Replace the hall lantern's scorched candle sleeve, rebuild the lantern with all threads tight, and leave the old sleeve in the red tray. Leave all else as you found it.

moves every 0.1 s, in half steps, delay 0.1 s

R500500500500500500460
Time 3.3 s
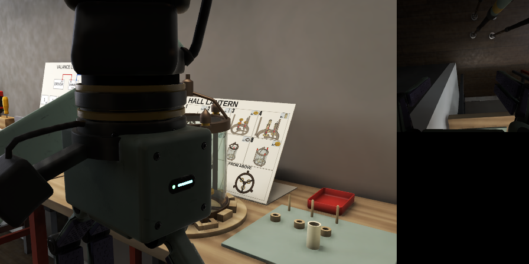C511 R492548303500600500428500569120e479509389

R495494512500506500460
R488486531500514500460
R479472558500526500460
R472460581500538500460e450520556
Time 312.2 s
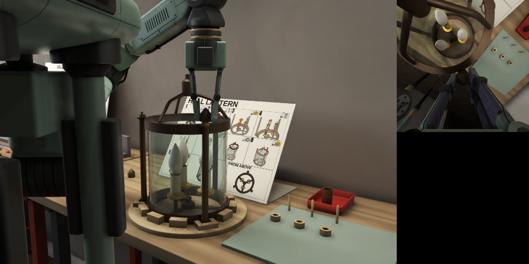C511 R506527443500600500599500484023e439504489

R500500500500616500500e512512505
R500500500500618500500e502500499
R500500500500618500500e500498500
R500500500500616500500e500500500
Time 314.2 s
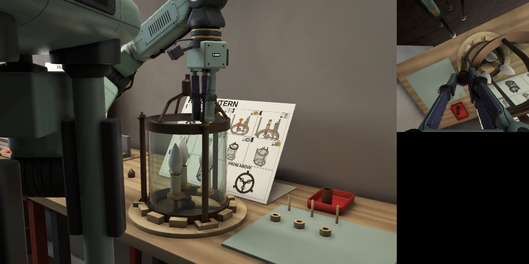C511 R506527443500600500464500593023e443509491

R501500502500590500500e500500500
R501500502500550500500
hold
hold
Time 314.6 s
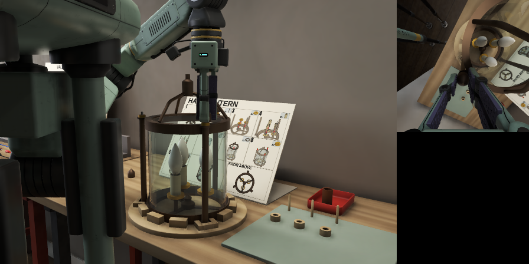C511 R506527443499600500516500599023e444509491

hold
R501500502499498498510
R501500502499498498508
hold
hold
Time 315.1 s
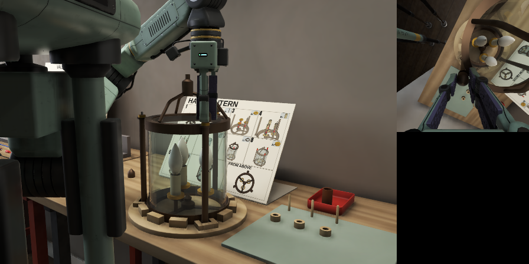C511 R506527443500600500516500599027e443510491

R499500498500474500500
R500500500501430502500e458454479
R500500500501398502500
R500498500500384500500e448440465
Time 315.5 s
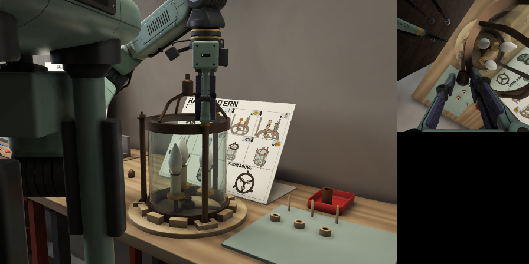C511 R506527443500600500494500600031e440506490

R500500500501384498500e471468479
R500500500500382500500e490490493
R500500500500386500500e501502502
R500500500500384500500e502502501
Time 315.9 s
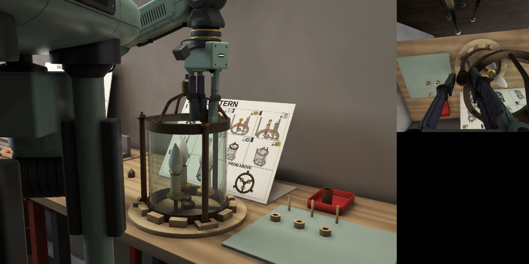C511 R506527443500600500422500563031e433498485

R500500500500384500500e501502502
R500500500500382500500e501504502
R500500500500380500500e502504501
R500500500502384499500e502502501
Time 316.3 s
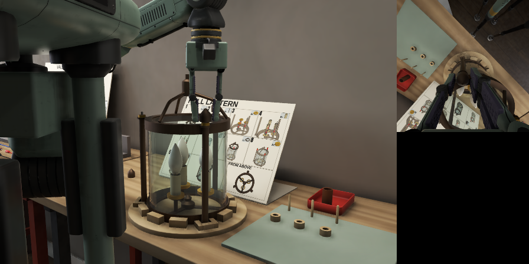C511 R506527443500600500401500484031e433498485

R500500500502386499500e502502501
R500500500500384500500e501502502
R500500500500384500500e501502502
R500500500500382500500e501502502
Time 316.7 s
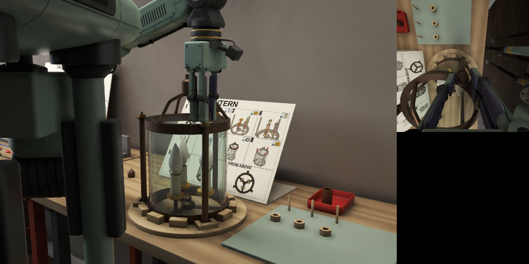C511 R506527443500600500446500416031e433498485

R500500500500382500500e501502502
R500500500500384500500e494494495
R500500500500384500500e492492494
R500500500500382500500e497496497
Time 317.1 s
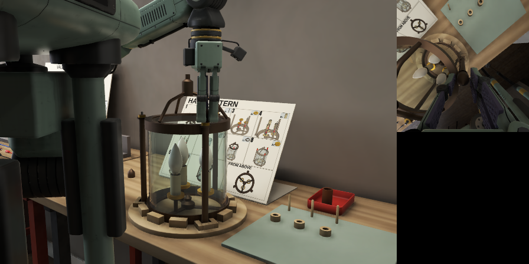C511 R506527443500600500526500403031e433498485

R500500500500382500500e500500500
R500500500500382500500e502500501
R500500500500382500500e502502501
R500500500500384500500e502502501
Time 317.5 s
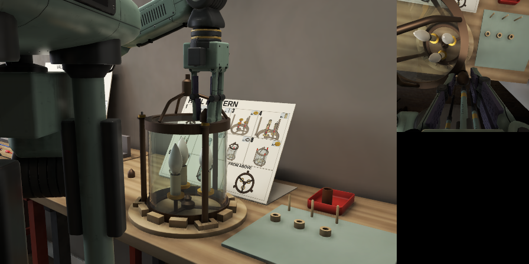C511 R506527443500600500589500455031e433497485

R500500500500382500500e499498498
R500498500500382500500e482476482
R500500500500410500500e479472479
R500500500500450500500
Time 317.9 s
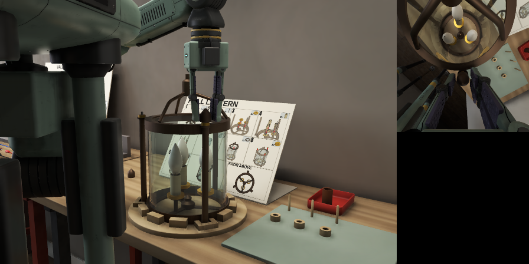C511 R506527443500600500594500535031e431496484

R500500500500486500500
hold
R500500500
R500500500500500500488
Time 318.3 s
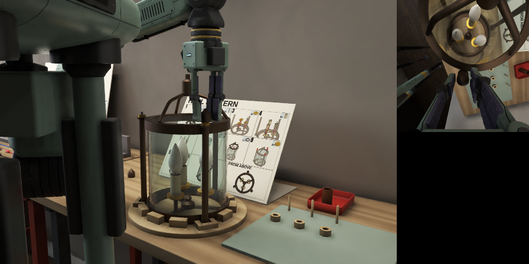C511 R506527443500600500583500555031e429493482

hold
hold
hold
hold
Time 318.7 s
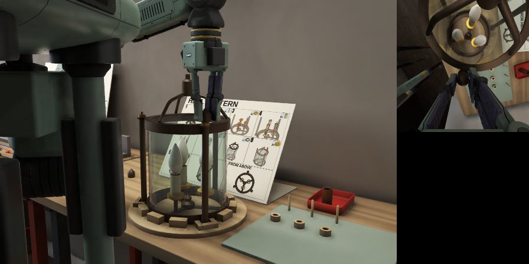C511 R506527443500600500583500555024e429493482

hold
R500500500500526500495
R500500500500570500500e539544532
R500500500500604500500
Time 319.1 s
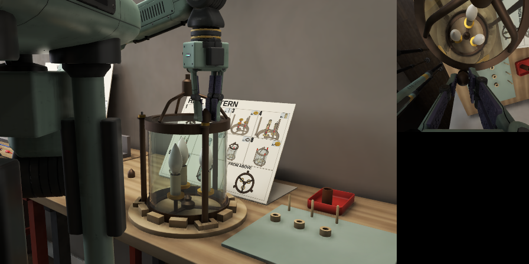C511 R506527443500600500590500544023e430494483

R500500500500616500500e564572542
R500500500500618500500e557562531
R500500500498616501500e534534515
R500500500498618501500e510512505
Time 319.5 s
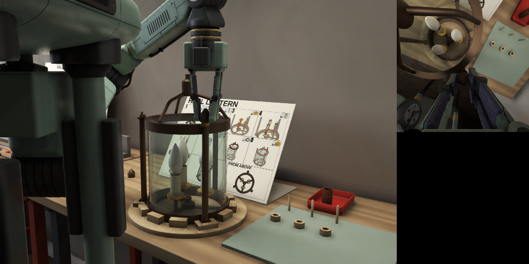C511 R506527443500600500594500465023e442508491

R500500500500618500500e502500499
R500500500500618500500e499498498
R500500500500618500500e499498498
R500500500500618500500e500500500
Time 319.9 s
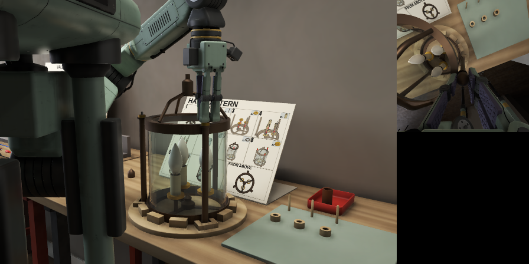C511 R506527443500600500536500407023e443509491

R500500500500616500500e500500500
R500500500500616500500e500500500
R500500500500616500500e500500500
R500500500500618500500e500500500
